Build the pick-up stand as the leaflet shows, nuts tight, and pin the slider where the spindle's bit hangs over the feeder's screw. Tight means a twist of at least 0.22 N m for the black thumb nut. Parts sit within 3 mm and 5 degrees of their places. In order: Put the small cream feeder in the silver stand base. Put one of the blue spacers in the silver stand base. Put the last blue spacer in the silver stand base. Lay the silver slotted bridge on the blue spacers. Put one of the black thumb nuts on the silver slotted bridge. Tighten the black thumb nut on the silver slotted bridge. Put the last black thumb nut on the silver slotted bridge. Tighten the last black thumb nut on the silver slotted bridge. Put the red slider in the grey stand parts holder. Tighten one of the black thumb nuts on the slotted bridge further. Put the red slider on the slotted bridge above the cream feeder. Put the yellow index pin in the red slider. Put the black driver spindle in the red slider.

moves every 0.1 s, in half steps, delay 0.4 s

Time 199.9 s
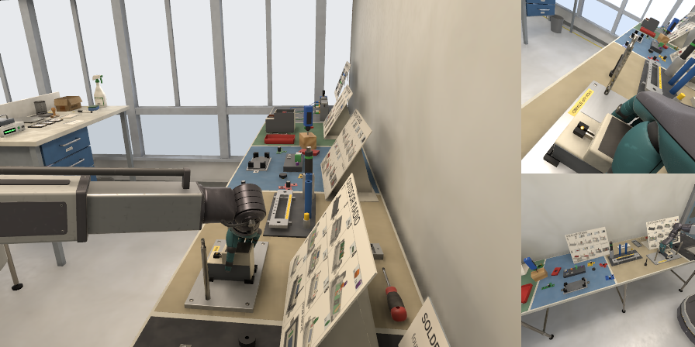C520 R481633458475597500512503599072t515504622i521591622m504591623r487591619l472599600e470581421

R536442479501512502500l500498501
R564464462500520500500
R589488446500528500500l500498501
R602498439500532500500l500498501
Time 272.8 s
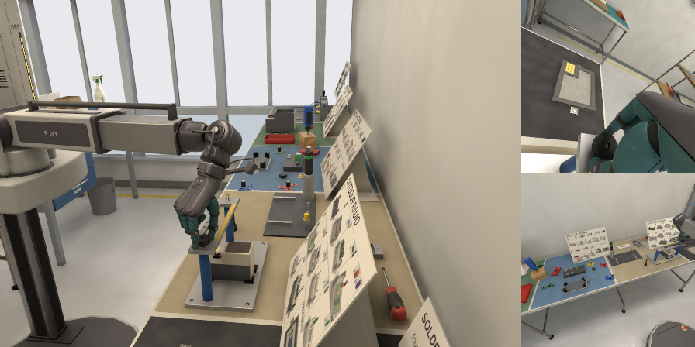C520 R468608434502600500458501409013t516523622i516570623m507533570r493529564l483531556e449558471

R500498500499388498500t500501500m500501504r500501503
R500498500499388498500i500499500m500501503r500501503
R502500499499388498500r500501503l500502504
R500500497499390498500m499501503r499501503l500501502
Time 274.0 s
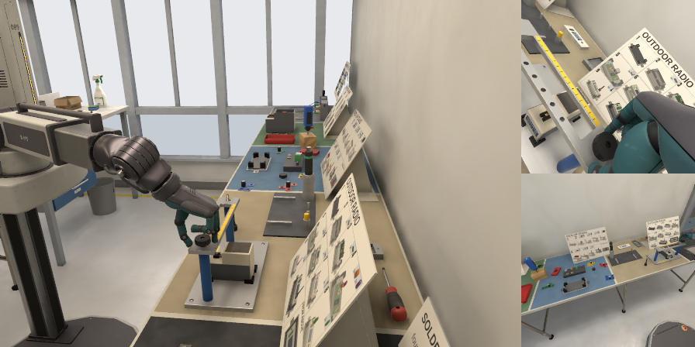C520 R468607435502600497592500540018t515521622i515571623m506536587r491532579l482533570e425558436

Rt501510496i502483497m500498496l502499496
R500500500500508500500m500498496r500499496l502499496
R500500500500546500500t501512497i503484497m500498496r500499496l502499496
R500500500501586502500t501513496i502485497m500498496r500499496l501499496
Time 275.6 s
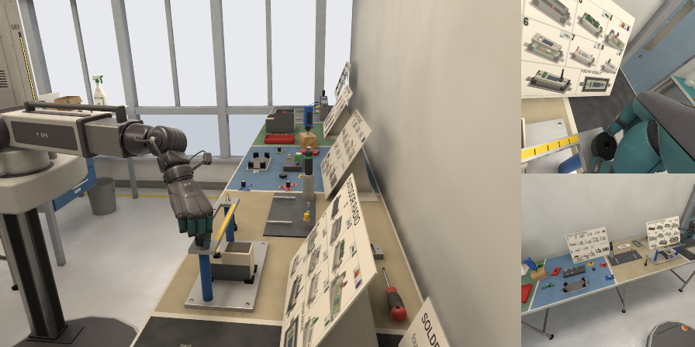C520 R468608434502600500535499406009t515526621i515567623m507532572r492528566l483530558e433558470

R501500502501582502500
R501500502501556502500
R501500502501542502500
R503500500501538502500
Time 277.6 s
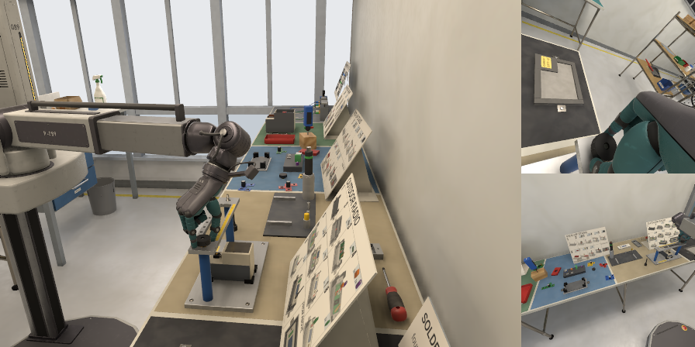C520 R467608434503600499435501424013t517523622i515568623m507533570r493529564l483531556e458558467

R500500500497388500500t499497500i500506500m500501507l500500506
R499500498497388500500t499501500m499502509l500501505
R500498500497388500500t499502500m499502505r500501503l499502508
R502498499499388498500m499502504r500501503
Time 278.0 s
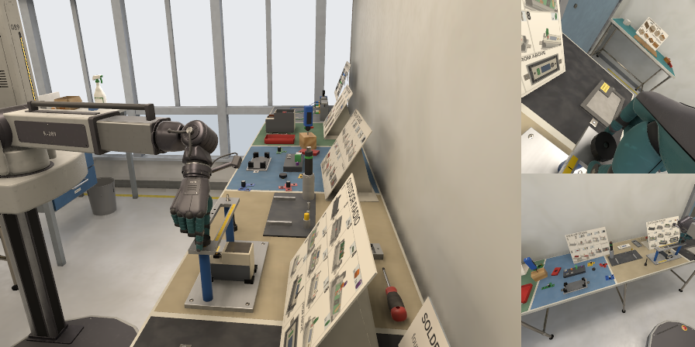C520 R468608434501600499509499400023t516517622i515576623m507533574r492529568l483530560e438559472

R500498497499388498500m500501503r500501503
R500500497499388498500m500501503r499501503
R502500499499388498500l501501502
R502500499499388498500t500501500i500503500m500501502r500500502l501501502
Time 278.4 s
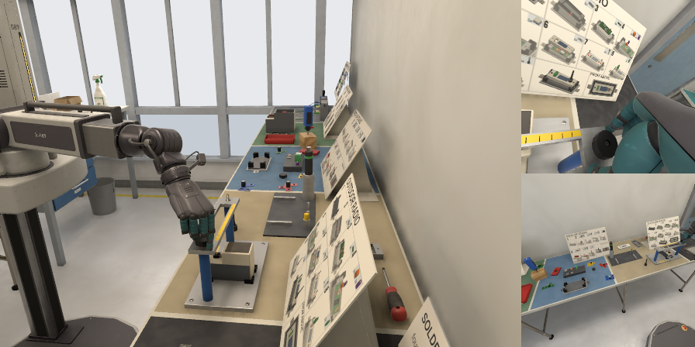C520 R467608435500600499578499437024t515517622i515578623m506535582r492530574l482531567e422559462

R502498499500388500500t500505500i500499500
R502498499500398500500t500508500i500495500r500500501
R502498496502438499500t500510500i500493500m500500501
R502500499503476500500t500511500i500494500
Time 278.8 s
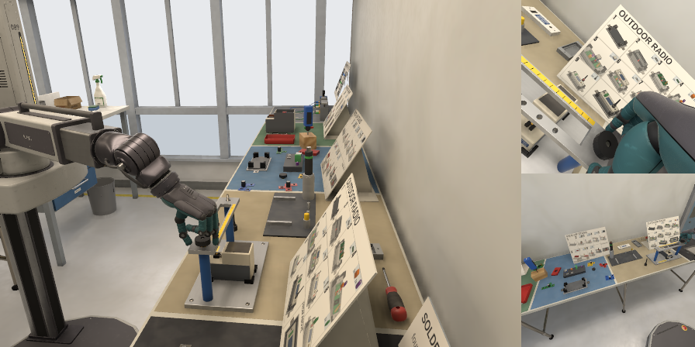C520 R467608435501600497599499512025t515518622i515578623m506536585r491531577l481532570e420559444

Rt500503500i500493500
Rt500498499i500492499
R503500500500510500500t500503499i500494500
R502502499502548499500t501510497i501491499m500499498r500499498l501500499
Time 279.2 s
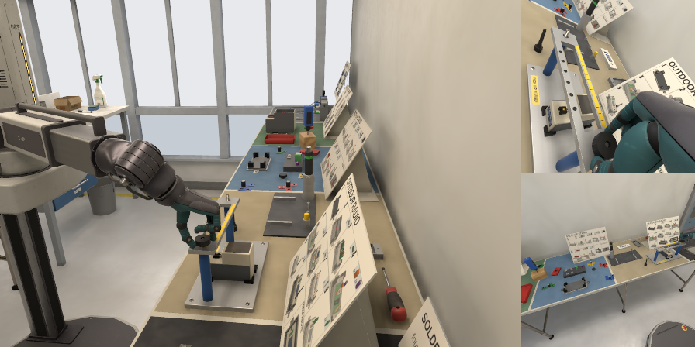C520 R467607434503600498582499557013t515527623i515572623m506537587r491532578l482532571e426558433

R500500497502588499500t502516496i502487498m500498496r500499496l501499496
R500500500502608499500t502517495i502485497m500498496l502499496
R500500500502612499500i502484497m500498496r500499496l502499496
R502500499500612497500m500498496r500499496l502500496
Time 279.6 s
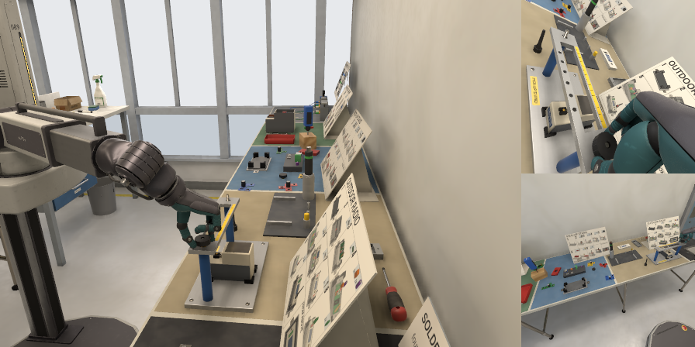C520 R468608435502600499589499545011t515526622i515569623m506536586r491531578l482532570e424558435

R502500499500612497500m500498496r500499496l501499496
R502500499500612497500t502514496m500499496r500499496l501499496
R500500497500612500500t501515496m500499496r500499496l501500496
R500500497500614500500m500499496r500499496l501500497
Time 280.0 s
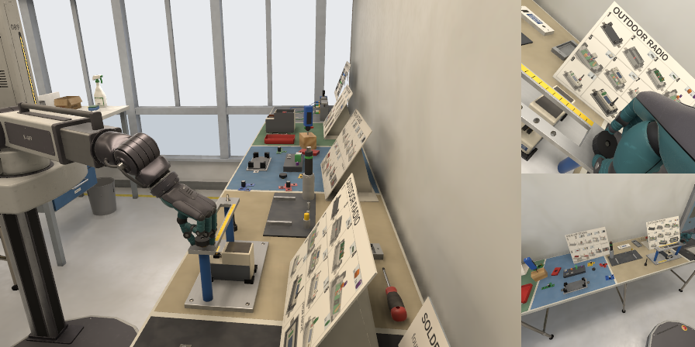C520 R467608435502600500595498468009t515528622i515569623m506534581r492530573l483531565e419559454

R500500497500614500500m501499496r500499496l500500498
R500502497500612500500t501515495m501499496r500500496l500500498
R500502497501612502500
R500500497501614502500i501485497m500500497r500500497l500501499
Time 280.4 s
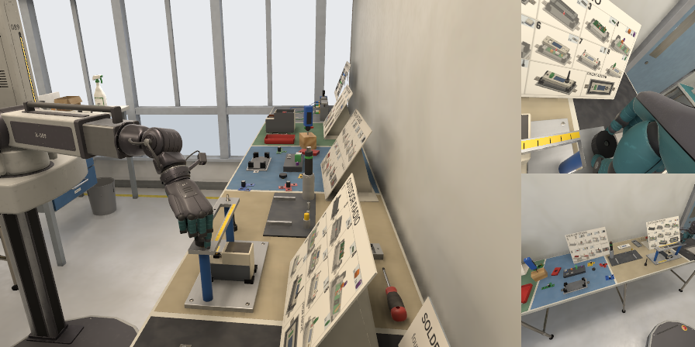C520 R467608435503600500542499409008t515528622i516569623m506532576r492529569l484530559e428559469

R500500497501606502500
R499500498502580503500i501487497m500501498r500500497
R499500498504552502500
R499500498503540500500
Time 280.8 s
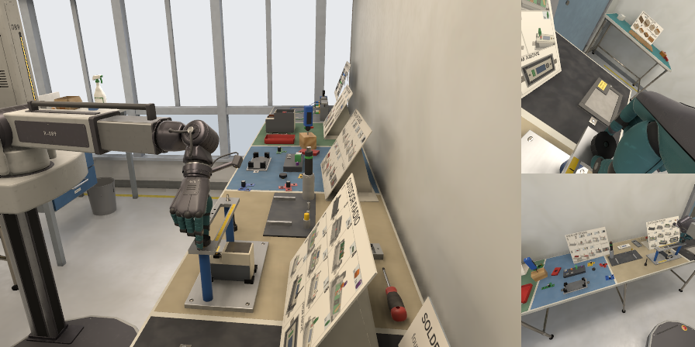C520 R467608434504600499463500407008t515526622i516568623m507531572r492529566l483531557e449558471

R499500498501538502500
R499500498503538500500
R499500498503532500500t501512497i501491499
R499500498503518500500t500503500i500497500r500500499
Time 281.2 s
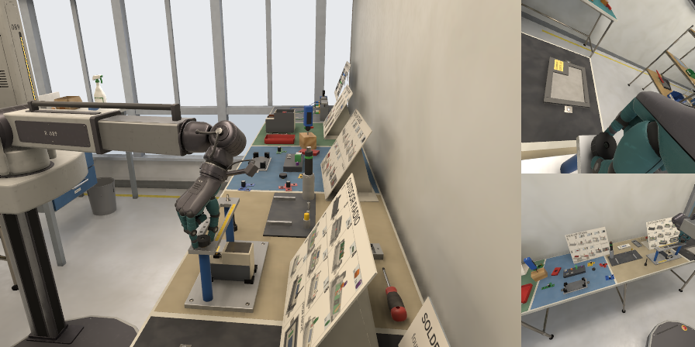C520 R467608434503600498426501433009t515526622i515567623m507532570r492528564l483531556e461558466

Rt500499500i500500499r500500501
Ri500501500r499500500
R500502500500498500500t501500500r500500499
R500502500500496500500i500502500r500500499
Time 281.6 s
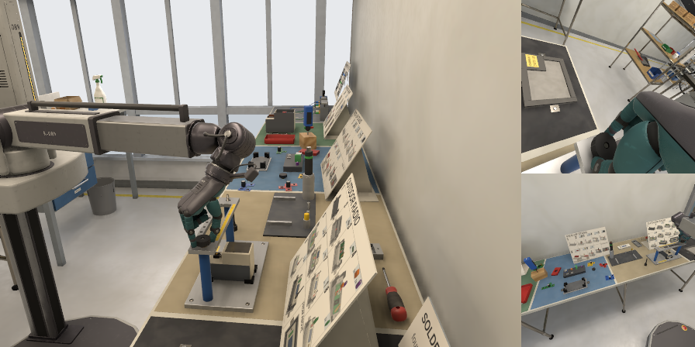C520 R467608434503600498413501451010t514525623i515568623m507532570r492528564l483531556e465558462

R500500500500494500500t501498500i500504500
R502500499500482500500t500493499i500507500m500500503r500500503l500500502
R502500499498470501500i500506500m499502507r500501506l500500508
R500500500498464501500t500497499m499501506l500501510
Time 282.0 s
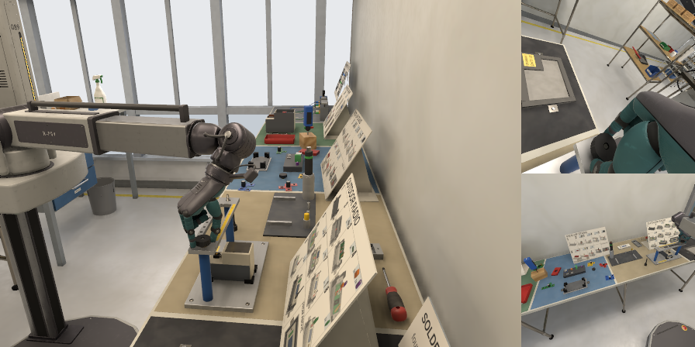C520 R467608434503600498413502450013t515523623i515569623m507532570r492528565l483531557e465558462

R500500500500464500500i500502500m499502510r499503506l500500505
R500500500500464500500t500501500m500502508r499502505l500500505
R502500499498456501500m500503505l500500505
R503500500498430501500m500501503r500501503
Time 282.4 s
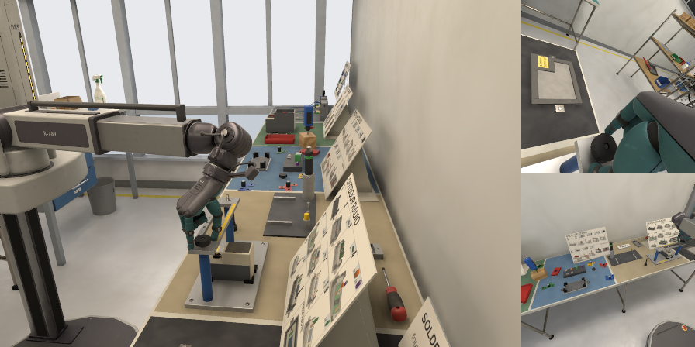C520 R467608434502600498424501435023t515517622i515575623m507534576r492529570l483531563e461558465

R503500500498404501500m500501502r500500502
R500500500497392500500l500501502
R499500498497390500500m500500502r500500501
R500500500497390500500
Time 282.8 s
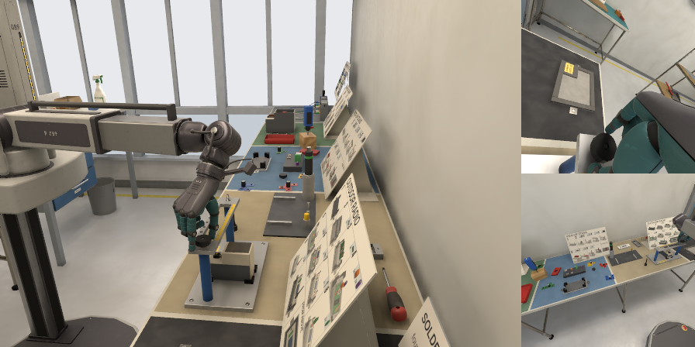C520 R468608434502600499452500412024t515518622i515577623m507536584r491531576l482531568e453558470

R500500500497390500500
R500500500499390498500
R500500500499388498500
R500498497499388498500
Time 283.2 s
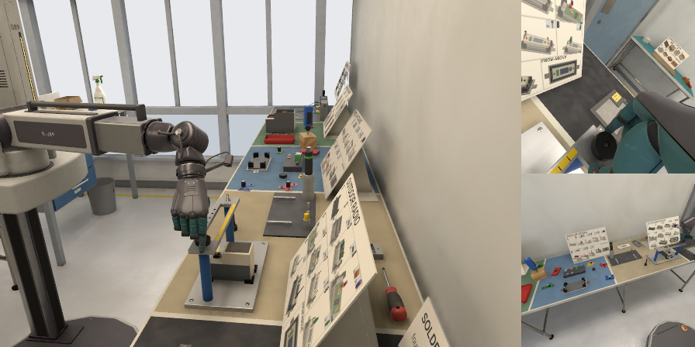C520 R468608434501600499529499404024t515518622i515577623m507536586r491532578l482532570e433559470

R500498497499390498500
R502500499499390498500
R502500499500388500500t500502500i500491500
R503500498500388500500t500505500i500488499
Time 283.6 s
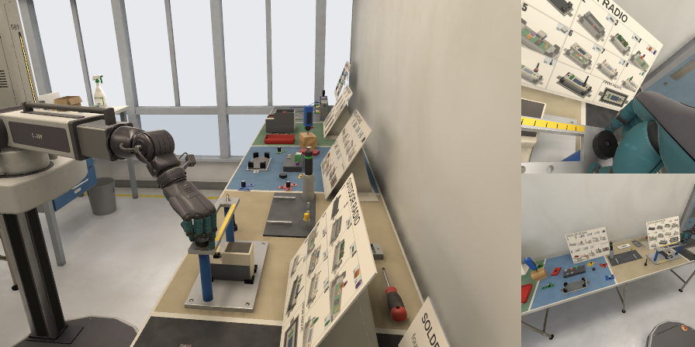C520 R467608435501600498589499455024t515518622i515577623m507536587r491532578l482532570e420559458

R503498498503398500500t500508500i500490499
R502498499503438500500t500510500i500497500
R500498500503476500500
R498500501t500501499i501494499m500500499r500499499
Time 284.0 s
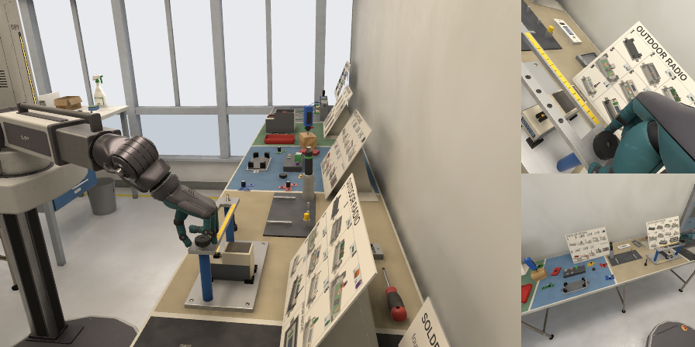C520 R468608435502600497594499533019t515520622i515571623m507536587r491532578l482532570e422559439

Rt501505498i502487498m500499496r500499496l501500497
Rt502509496i503484497m500498496l502499496
Ri502485497m500498496r500499496
R499500498501528502500t502516495i503478495m500498496r500499496l502500496
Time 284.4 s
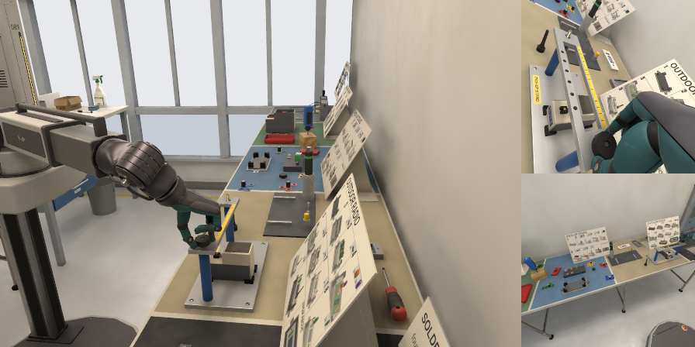C520 R468608434503600498582499557012t515526622i515570623m507536587r491532578l482532570e426558433

R499500498503572500500t502519494i503476494m500498496r500499496l501500496
R497500500502602499500t502521493i504474493m500499496r500499496l501499496
R497500500502612499500m500499496r500499496l501499496
R499500498502614499500t503520493m500499496r500499496
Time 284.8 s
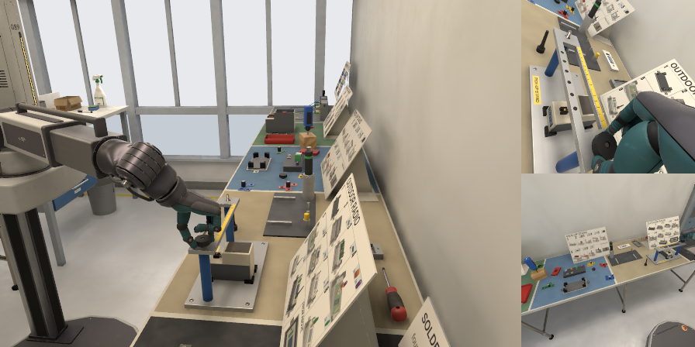C520 R468608434502600498586499552009t515527621i515568623m507534582r492530574l483531565e426559434

R500500500500614497500m500499496r500499496l500500498
R500500500500612497500m500499496r500499496l500501498
R500500500499612498500
R500500500500614500500m500500497r500500496l500501499
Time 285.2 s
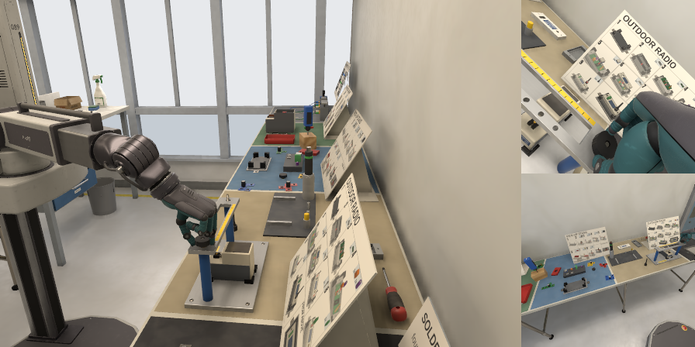C520 R468608434501600500597499478008t515528621i515568623m507532577r492529569l484530560e419559452

R499500498500614500500
R500500497500614500500
R502500499500614500500m500501498r500501498l501500500
R500500500502614499500
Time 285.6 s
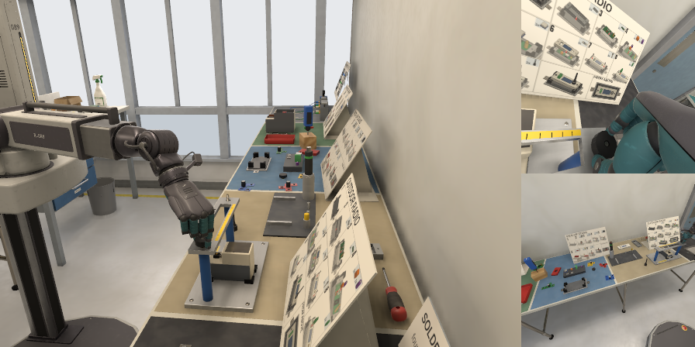C520 R467608434502600500552498414007t516527621i515568623m507532573r492528566l483531557e426559468

R500500500503612500500
R502500499501594502500
R502500499501566502500
R499500498503546500500
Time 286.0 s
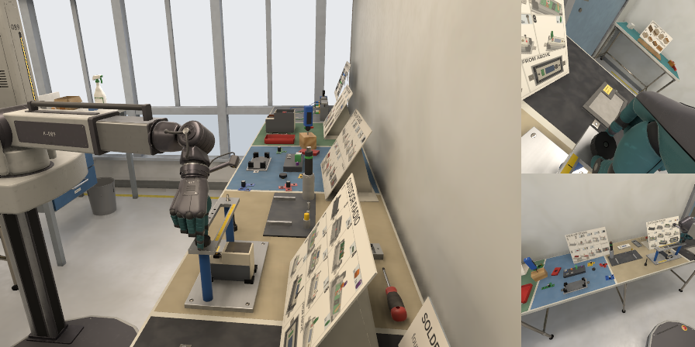C520 R467608434504600499473500404008t516526621i515567623m507533570r492529564l483531556e446559472

R499500498503538500500
R502500499501536502500
R502500499503536500500i504478494
R500500500500500500500t501511497i501489498r500500499
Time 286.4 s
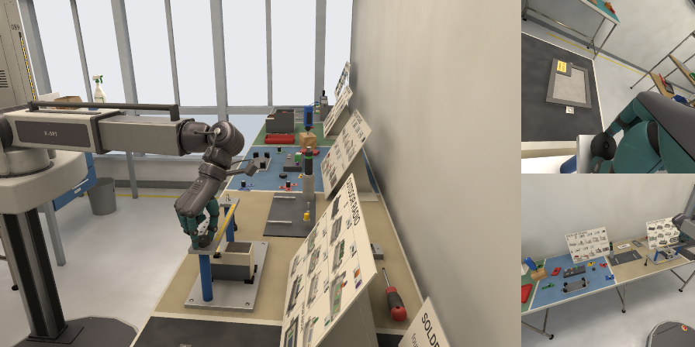C520 R467608434503600498425501433009t515525622i515566623m507533570r492529564l483531556e460558466

Rt501500500i499500500r500499500
R500500500t501499500i499500500r499500500
Ri500501500r500501500
Rt499500500i500501500r500501500
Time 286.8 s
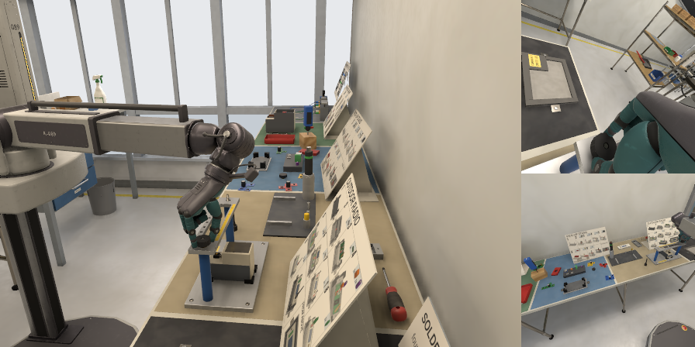C520 R467608434503600498419501442010t515525622i515566623m507533570r493529564l483531556e464558463

Rt500499500i500501500r500500499
Rt500495500i500506500m500500502r500500501l500500501
Rt500493500i500511500m500500506r499501504l499500506
Rt500495500i500508500m500500509r499501506l500499507
Rt500499500m500502507l499501507
Rt501500500i500501500m500501505r500501503l500501504
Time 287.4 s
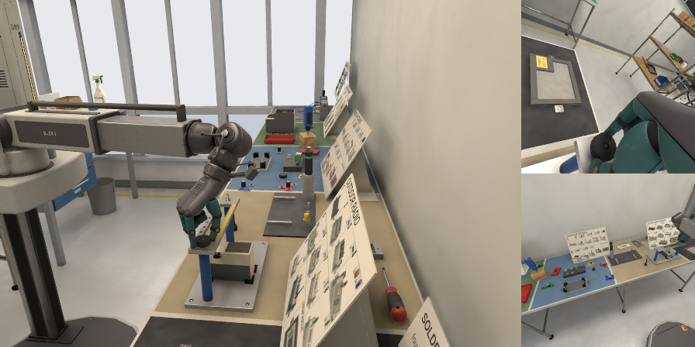C520 R467608434503600498419501441013t515522622i515568623m507533570r493529565l483531557e463558464

R502498499t500499500i500502500r500501503
R500488500m499501503r500501503l500501502
R500466500m499501503r499501503l500501502
R499450508500498500500t500499500i500501500m500501503r499500504l500501505
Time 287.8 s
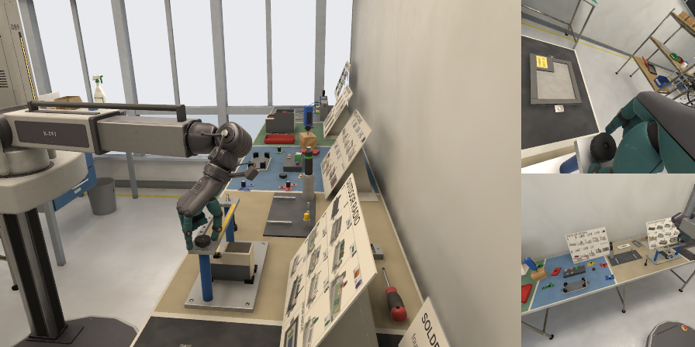C520 R467608434503600498419501441023t515517622i515577623m507534579r492530571l482531564e463558464

R492452527500490500500t500499500m500501503
R485464555500480500500m500501503l500500504
R475482586500470500500m500501503l500500502
R470496610500464500500m500501502
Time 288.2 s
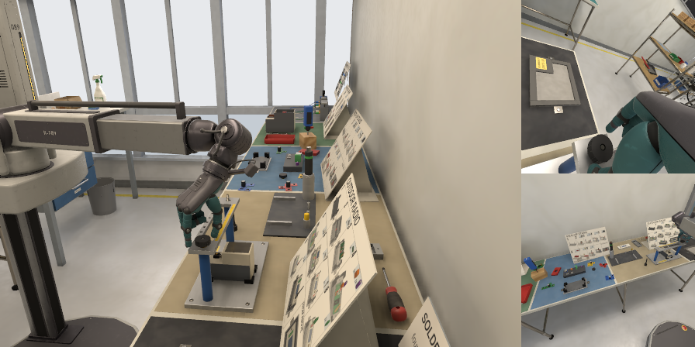C520 R467603435503600498419501441026t515516622i515579623m506535583r491531575l482532566e463553465

R465502620500460500500
R466504615501462502500
R470504600501466502500
R479504574501476502500
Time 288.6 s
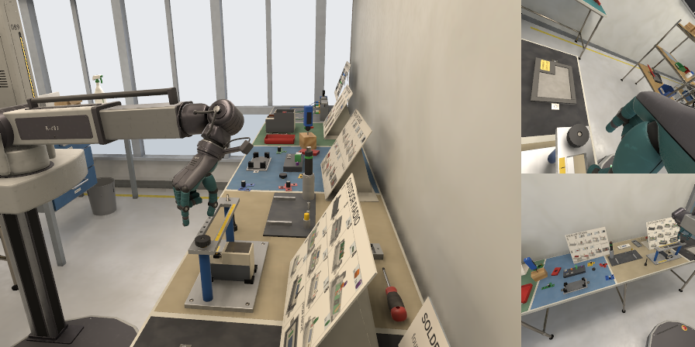C520 R463597448503600498430501428027t515515622i515580623m506536586r491531578l482532570e453549483

R489502537503488500500
hold
R503500498
hold
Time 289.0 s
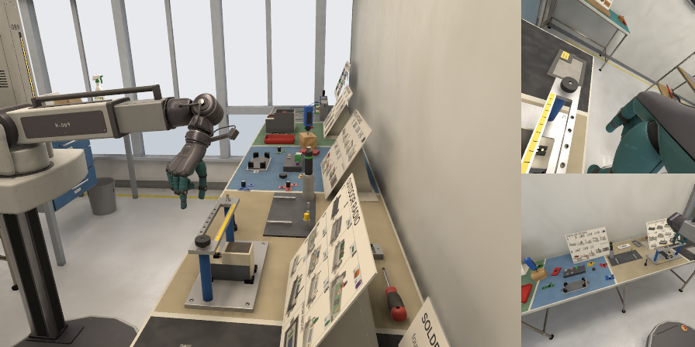C520 R456597471503600498452500412028t515515622i515580623m506536587r491531578l482532570e439550503

R502500499500500500500
hold
B501503500
B503509500
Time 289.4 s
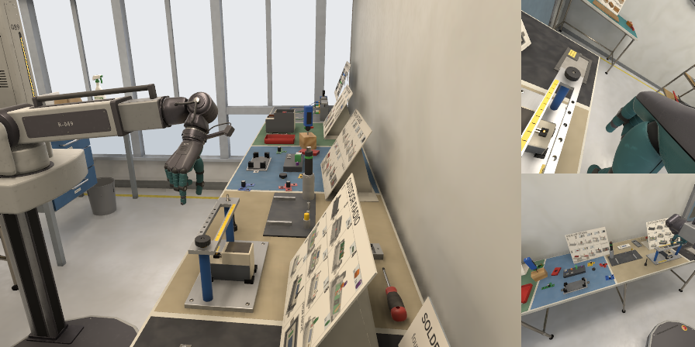C520 R456598474503600499454501411028t515515622i515580623m506536587r491531578l482532570e439550504

B505518500
B508526500
B510534500
B513541500
B515548499
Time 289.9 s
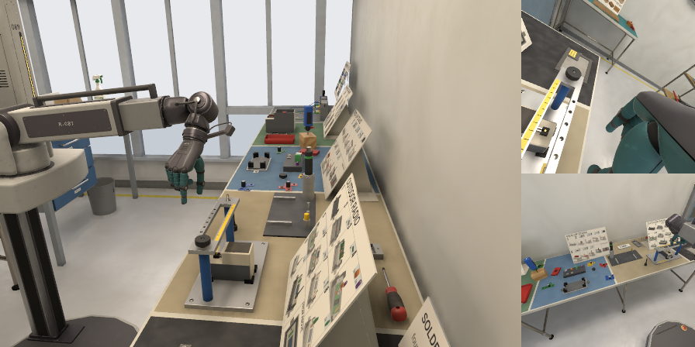C520 R457598477504600500454501411028t515515622i515580623m506536587r491531578l482532570e440550508

B516553499
B517558500
B519563500
B521566499
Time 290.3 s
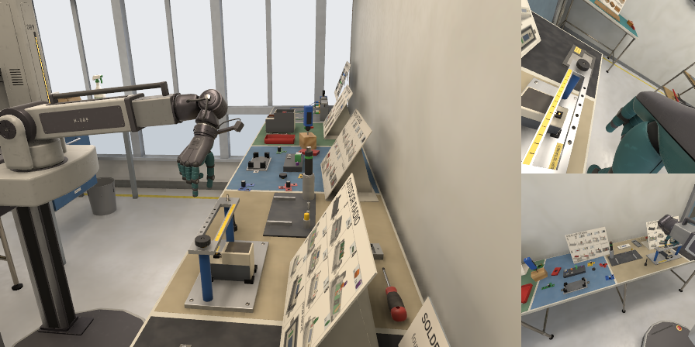C520 R463597491504600500454501411028t515515622i515580623m506536587r491531578l482532570e448550524

B521569499
B521570500
B521570500
B521569500
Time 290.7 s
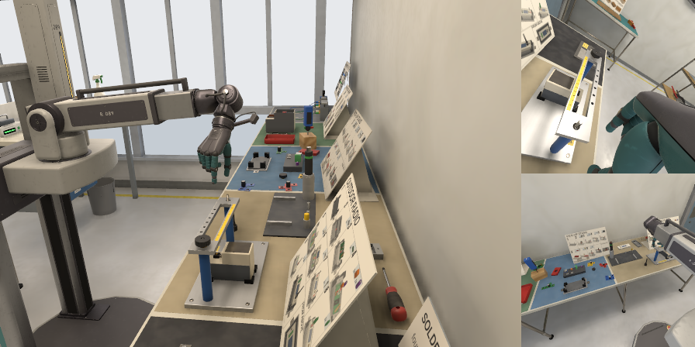C520 R474597514504600499454501411028t515515622i515580623m506536587r491531578l482532570e459550548

B521567499
B520565499
B519561500
B517557500
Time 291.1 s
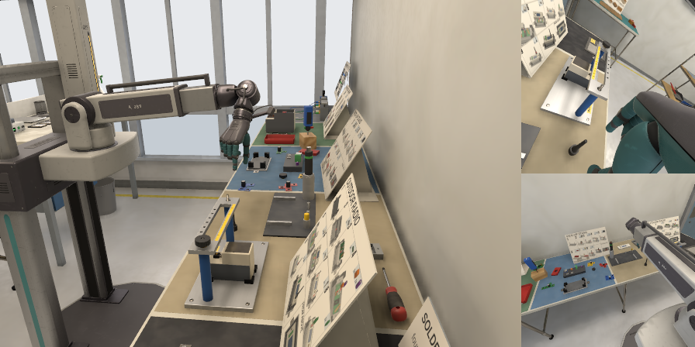C520 R487598542503600499454501411028t515515622i515580623m506536587r491531578l482532570e472550576

B516551500
B514545500
B511538500
B509530499
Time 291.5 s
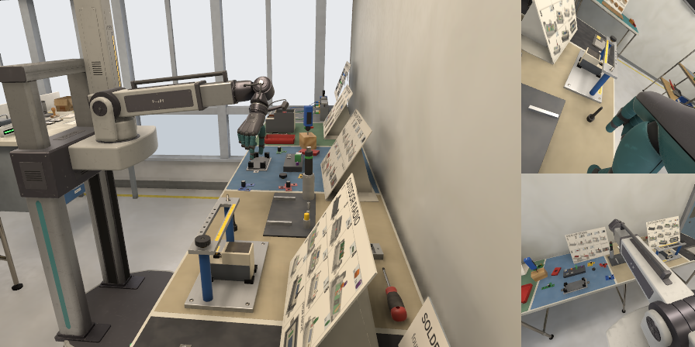C520 R500598570503600499454501411028t515515622i515580623m506536587r491531578l482532570e483550600

B507522499
B505514500
hold
hold
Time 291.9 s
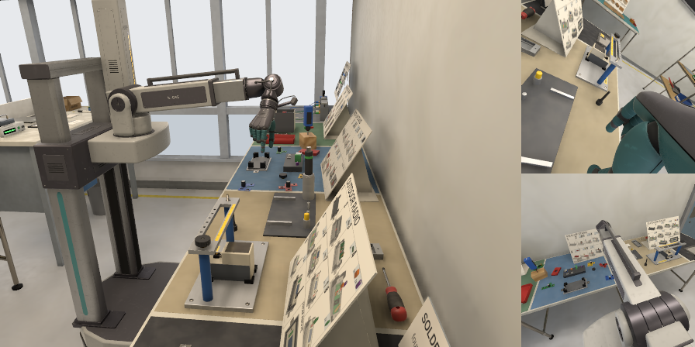C520 R507598584503600499454501411028t515515622i515580623m506536587r491531578l482532570e491550615

hold
hold
hold
R507514517500490500500
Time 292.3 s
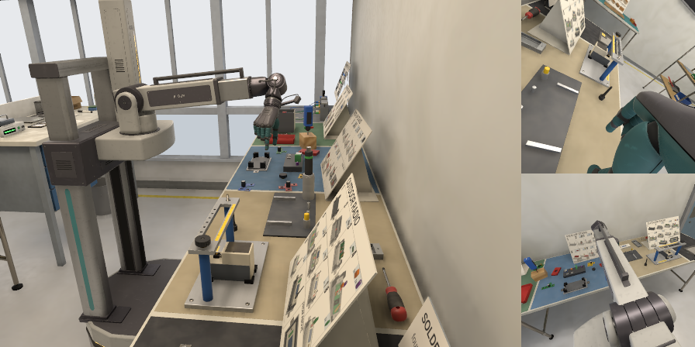C520 R509598589503600499454501411028t515515622i515580623m506536587r491531578l482532570e492550619

R512528538500480500500
R518544563501468502500
R524554581501460502500
R526562592500456503500
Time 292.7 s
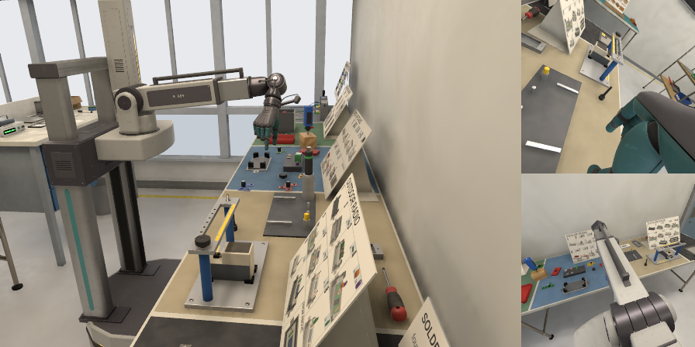C520 R509598589503600499454501411028t515515622i515580623m506536587r491531578l482532570e492551620

R529566595501452502500
R529566595501450502500
R527566596500452500500
R527566596500452500500
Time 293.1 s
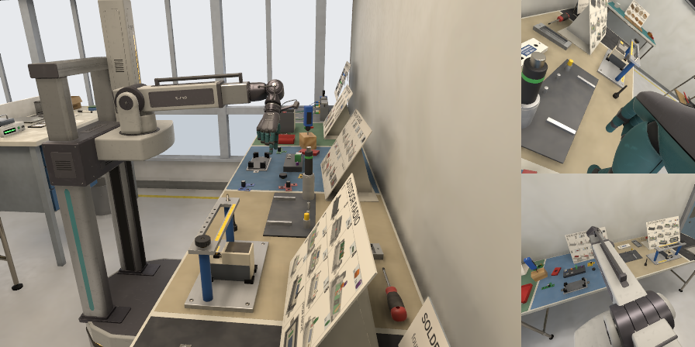C520 R513608603502600500477500403028t515515622i515580623m506536587r491531578l482532570e490560634

R526562592501454502500
R522552575503462500500
R518540556503472500500
R509522530502484499500
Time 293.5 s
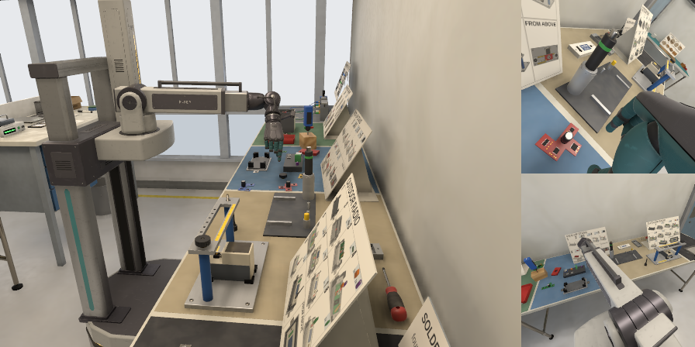C520 R519622624501600499512499401028t515515622i515580623m506536587r491531578l482532570e486571650

hold
R502500499
hold
hold
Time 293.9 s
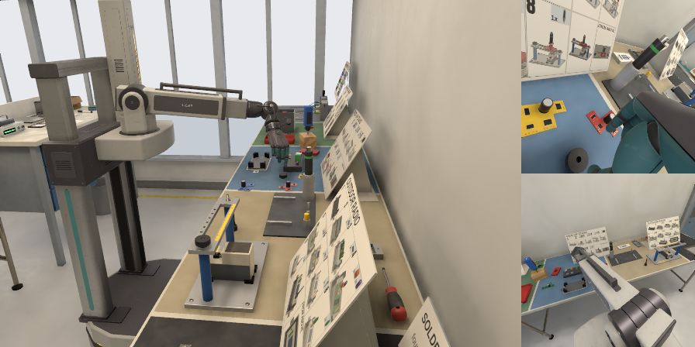C520 R523632639500600499536500407028t515515622i515580623m506536587r491531578l482532570e485578659

hold
hold
R501500494
hold
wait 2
